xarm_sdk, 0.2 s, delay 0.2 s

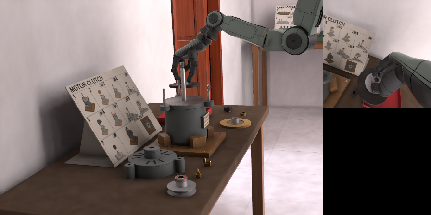R 624 121 197, -9 29 -95, 98 22 -3, 20, tips 19 35 148, 31 73 150, 8 75 150, -14 51 67. Camera -480 1599 539, 62 -75 -24, -78 -63 -7
arm.set_servo_cartesian([623.8, 120.8, 196.6, -178.2, -17.6, 102.2])
arm.set_gripper_position(147)
arm.move_thumb(19.1, 35.1, 148.1)
arm.move_index(30.8, 72.7, 149.5)
arm.move_middle(7.6, 75.4, 149.7)
arm.move_ring(-13.5, 51.4, 66.9)

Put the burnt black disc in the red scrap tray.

arm.set_servo_cartesian([664.1, 64.7, 131.0, -178.9, -17.1, 95.6])
arm.set_gripper_position(40)
arm.move_thumb(22.0, 58.6, 140.3)
arm.move_index(28.6, 60.0, 144.8)
arm.move_middle(7.3, 63.8, 144.8)
arm.move_ring(-13.5, 51.4, 66.8)
